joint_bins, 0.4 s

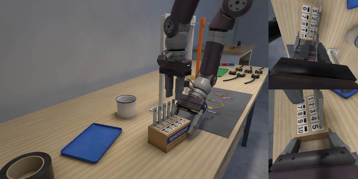R joints -9 60 58 56 108 47 10, 429 27 27, 19 73 -65, 96 -27 -2, 83. L joints -22 51 12 91 0 26 -84, 456 31 147, -2 1 -100, 96 -27 -2, 29. Torso joints 857. Camera 254 601 370, 51 -80 -32, -85 -53 -2

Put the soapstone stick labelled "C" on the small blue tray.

129 128 129 128 129 129 126 206 128 136 130 123 128 123 128 79 128
